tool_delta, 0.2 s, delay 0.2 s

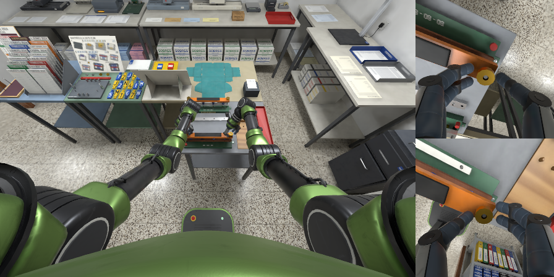R 154 838 522, 2 100 0, 85 -2 52, 34, tips 0 -26 146, 12 25 147, -12 25 147. L -149 838 524, 2 100 -1, -96 1 -30, 33, tips 0 26 145, 12 -25 147, -12 -25 146. Base. Camera 961, 0 87 50, 100 0 0

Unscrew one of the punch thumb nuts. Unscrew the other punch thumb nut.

R501499500502499620499t500500500i500500500m500500500 L500501499498500619501t500500500i500499500m500500500 B500500500
